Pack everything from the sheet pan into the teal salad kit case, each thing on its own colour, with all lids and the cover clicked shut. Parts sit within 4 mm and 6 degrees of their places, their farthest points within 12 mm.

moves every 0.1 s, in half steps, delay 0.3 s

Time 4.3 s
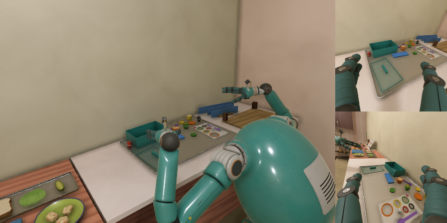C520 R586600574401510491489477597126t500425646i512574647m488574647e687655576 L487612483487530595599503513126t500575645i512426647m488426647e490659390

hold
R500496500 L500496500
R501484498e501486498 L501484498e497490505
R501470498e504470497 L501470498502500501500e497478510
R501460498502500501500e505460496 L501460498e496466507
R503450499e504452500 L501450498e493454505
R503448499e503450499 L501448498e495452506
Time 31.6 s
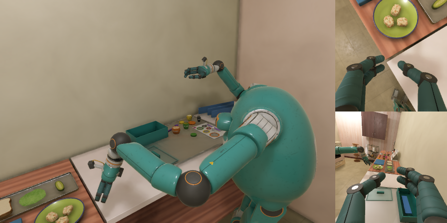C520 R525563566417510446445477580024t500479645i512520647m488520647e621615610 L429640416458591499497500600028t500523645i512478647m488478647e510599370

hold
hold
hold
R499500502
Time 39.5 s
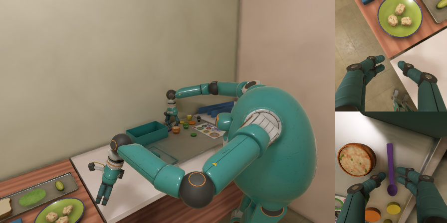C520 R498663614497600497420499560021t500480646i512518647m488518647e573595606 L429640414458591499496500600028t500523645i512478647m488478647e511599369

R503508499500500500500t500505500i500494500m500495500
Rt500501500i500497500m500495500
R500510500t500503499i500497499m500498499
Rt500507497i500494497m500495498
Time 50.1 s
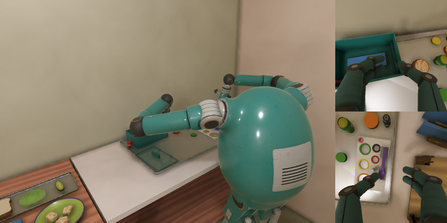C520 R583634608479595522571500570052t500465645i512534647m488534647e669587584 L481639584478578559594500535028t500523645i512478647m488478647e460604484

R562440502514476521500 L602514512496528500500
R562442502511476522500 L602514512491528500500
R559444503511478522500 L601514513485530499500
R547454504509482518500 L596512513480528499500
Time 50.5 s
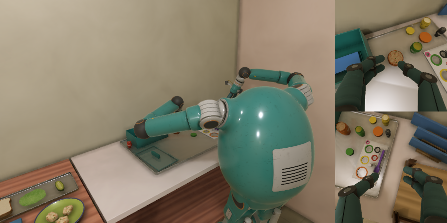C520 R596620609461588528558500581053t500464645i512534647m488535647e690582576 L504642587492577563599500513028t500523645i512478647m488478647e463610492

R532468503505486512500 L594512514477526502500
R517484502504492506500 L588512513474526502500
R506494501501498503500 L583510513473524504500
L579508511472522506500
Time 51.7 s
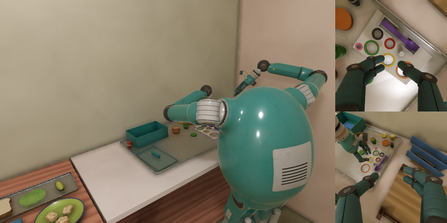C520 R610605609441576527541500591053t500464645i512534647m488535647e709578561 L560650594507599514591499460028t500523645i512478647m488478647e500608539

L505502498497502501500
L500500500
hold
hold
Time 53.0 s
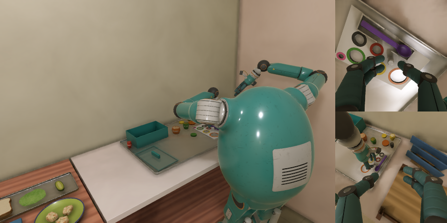C520 R610605609441576527541500591053t500464645i512534647m488535647e709578561 L567659595501600501588500453027t500523645i512478647m488479647e512608544

Lt500494500i500506500m500506500
Lt500494500i500506500m500506500
Lt500499500i500506500m500503500
Li500506499m500501499
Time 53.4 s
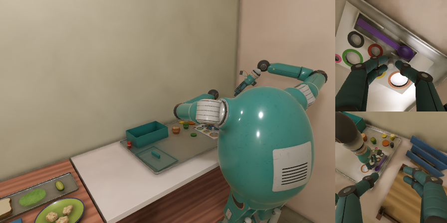C520 R610605609441576527541500591053t500464645i512534647m488535647e709578561 L567661595501600501588500453014t500516646i512486647m488486647e512609544

L500502500t500493497i500504498m500506497
Lt500486494i500506496m500510496
Lt500486494
Li500506497
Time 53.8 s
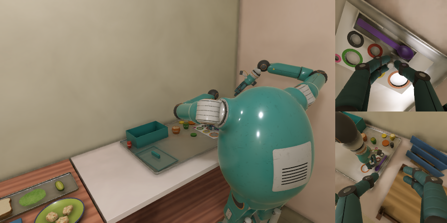C520 R610605609441576527541500591053t500464645i512534647m488535647e709578561 L567661595501600501588500453008t500515647i512491647m488489648e512609544

L501498498503500504500t500489495m500510496
L501496498511500510500
L503488499514500512500
L503480499512500511500
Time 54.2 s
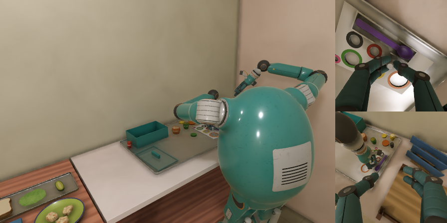C520 R610605609441576527541500591053t500464645i512534647m488535647e709578561 L567662595501600501588500453005t500512645i512492646m488489647e512609544

L500472500508500506500
L500464500503500504500t500489495m500511495e500488504
L500464500t500487495i500508497m500512495
L501470498t500486494i500509497m500514495
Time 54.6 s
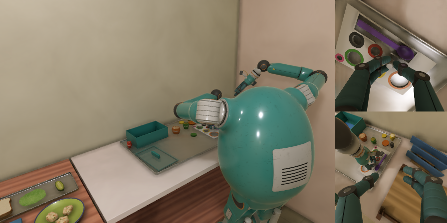C520 R610605609441576527541500591053t500464645i512534647m488535647e709578561 L567659595493599510588511454004t500512645i512492646m488489647e512608545

L500478500t500485493i500509496m500514494
L500490500
hold
hold
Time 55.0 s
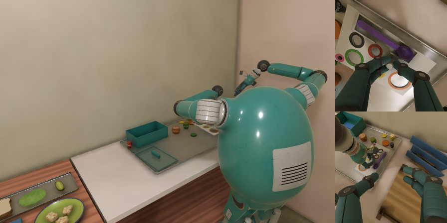C520 R610605609441576527541500591053t500464645i512534647m488535647e709578561 L567652595491599511588513454004t500511645i512492646m488489647e512605546

hold
L500490500
L496478500500498500500e492476503
L477468497500490500500e476462499
L455464495500480500500e461456493
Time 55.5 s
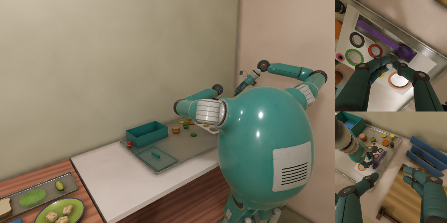C520 R610605609441576527541500591053t500464645i512534647m488535647e709578561 L567651595491599511588513454004t500511645i512492646m488489647e512604546

L437468492500472500500e449460485
L422476489498466499500e444474478
L415482490498464499500e440474472
L412488488498462499500e439470469
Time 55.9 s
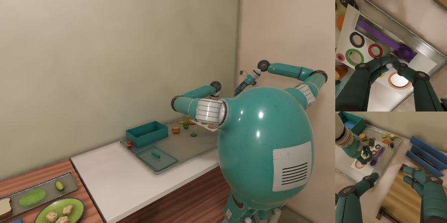C520 R610605609441576527541500591053t500464645i512534647m488535647e709578561 L562645595491599510591513461004t500511645i512492646m488489647e508597546

L412490488498462499500e443478466
L412492488498464499500
L412494488499464502500
L413494489499464502500m500515493
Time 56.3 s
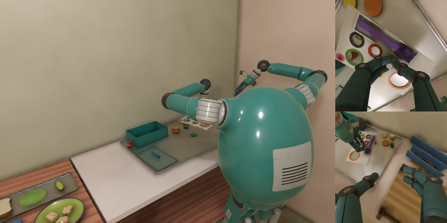C520 R610605609441576527541500591053t500464645i512534647m488535647e709578561 L544641592489599507598512486004t500511645i512492646m488489647e495591540

L413494489498464499500
L412492488498464499500
L412494488500464500500
L412494488500464500500
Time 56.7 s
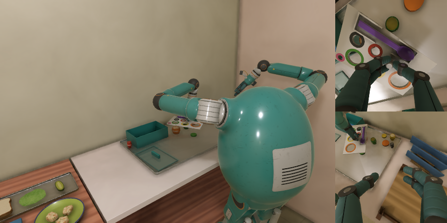C520 R610605609441576527541500591053t500464645i512534647m488535647e709578561 L525639590488599503598512514004t500511645i512492646m488489647e484589532

L412492488500464500500
L412494488500464500500
L412494488500464500500
L412492488498464499500
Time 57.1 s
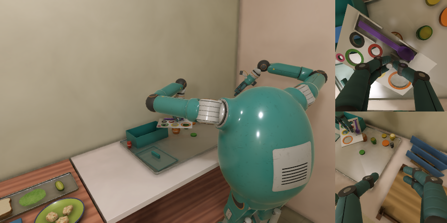C520 R610605609441576527541500591053t500464645i512534647m488535647e709578561 L506638587488599499591511540004t500511645i512492646m488489647e475588523

L412494488499464497500
L413496489500464500500
L413498489502464501500
L413500489500464500500
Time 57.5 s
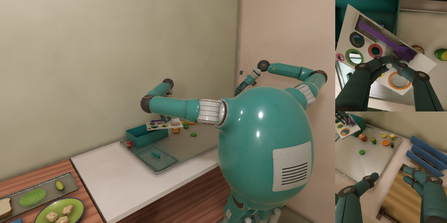C520 R610605609441576527541500591053t500464645i512534647m488535647e709578561 L486636584490599496577511563004t500511645i512492646m488489647e470586516

L422506489500468500500
L437512490500474500500
L458514494500482500500
L479514498500490500500
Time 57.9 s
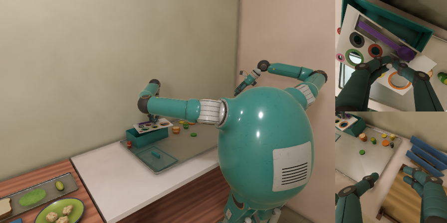C520 R610605609441576527541500591053t500464645i512534647m488535647e709578561 L467636582493599493556510582004t500511645i512492646m488489647e467585511

L494508499501496503500
L498502499501498503500
L500500500
hold
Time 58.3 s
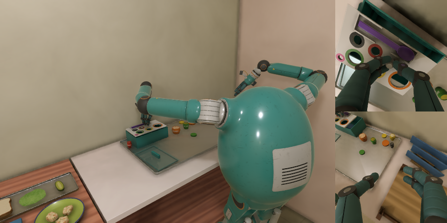C520 R610605609441576527541500591053t500464645i512534647m488535647e709578561 L457639580494600492544509589004t500511645i512492646m488489647e467586511

hold
hold
L503502517499500497500
L501504532499502497500
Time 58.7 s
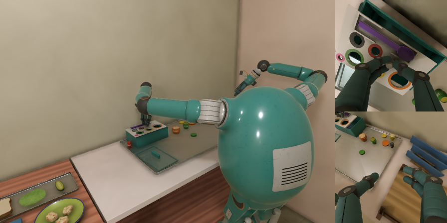C520 R610605609441576527541500591053t500464645i512534647m488535647e709578561 L457640580493600493543510590004t500511645i512492646m488489647e467586510

L502506535t500486494i500508497m500516493
L502508528
L502508514500500500500
L500506504
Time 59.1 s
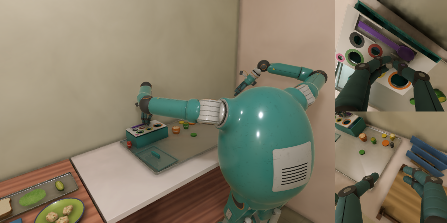C520 R610605609441576527541500591053t500464645i512534647m488535647e709578561 L457640585495600492544509589004t500511645i512492646m488489647e469586514

L498510499
L498514499
L500516500
L500512500
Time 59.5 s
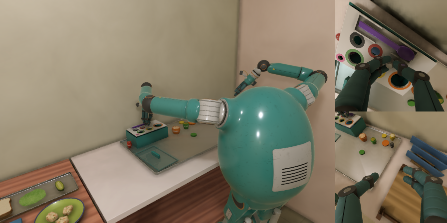C520 R610605609441576527541500591053t500464645i512534647m488535647e709578561 L457642588495600492544509589004t500511645i512492646m488489647e472587518

L500506500
hold
hold
L503512499502500501500
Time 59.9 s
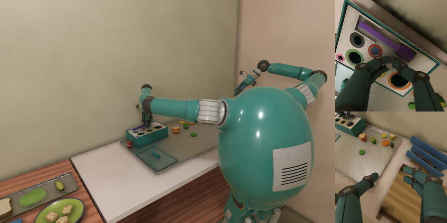C520 R610605609441576527541500591053t500464645i512534647m488535647e709578561 L457645587495600492544509589004t500511645i512492646m488489647e472589518

L503522499
L500526500
L499526502
L500524500
L501520498
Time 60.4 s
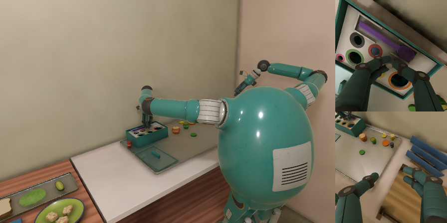C520 R610605609441576527541500591053t500464645i512534647m488535647e709578561 L458648587494600493544509590004t500511645i512492646m488489647e471590517

L500510500501500503500
L500504500
hold
hold
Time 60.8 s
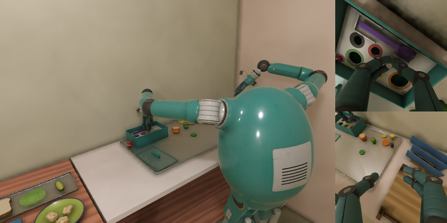C520 R610605609441576527541500591053t500464645i512534647m488535647e709578561 L458653587494600493544509589004t500511645i512492646m488489647e472592518

L496500498
hold
L496500498
hold
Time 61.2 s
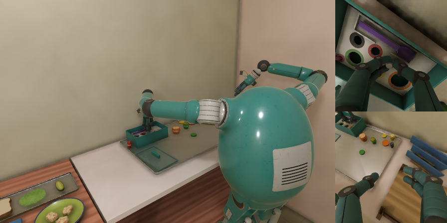C520 R610605609441576527541500591053t500464645i512534647m488535647e709578561 L458653587493600493544509589004t500511645i512492646m488489647e472592517

hold
Lt500490496i500506498m500513495
Lt500497498i500502499m500504498
Lt500501500i500499500m500499500
Lt500502500i500498500m500498500
